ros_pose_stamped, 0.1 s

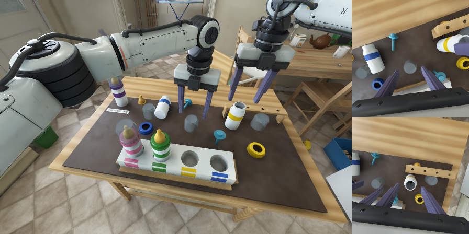R 530 -233 1017, 0 0 -100, -17 -99 0, 75. L 519 -62 959, -1 0 -100, -34 -94 0, 77. Base. Head 0 46. Camera 151 0 1309, 70 0 -72, 0 -100 0
right_pose: {position: {x: 0.5298, y: -0.2333, z: 1.0173}, orientation: {x: -0.996, y: 0.084, z: 0.000, w: 0.002}}
right_gripper: {position: 0.0747}
left_pose: {position: {x: 0.5191, y: -0.0624, z: 0.9592}, orientation: {x: 0.985, y: -0.171, z: -0.003, w: 0.001}}
left_gripper: {position: 0.0772}
base: {forward: 0.0000, left: 0.0000, turn_left: 0.000}
head: {pan: 0.002, tilt: 0.798}

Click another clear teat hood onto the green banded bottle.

right_pose: {position: {x: 0.5299, y: -0.2334, z: 1.0171}, orientation: {x: -0.996, y: 0.084, z: 0.000, w: 0.002}}
left_pose: {position: {x: 0.5196, y: -0.0619, z: 0.9537}, orientation: {x: 0.986, y: -0.169, z: -0.001, w: 0.001}}
base: {forward: 0.0001, left: 0.0000, turn_left: 0.000}
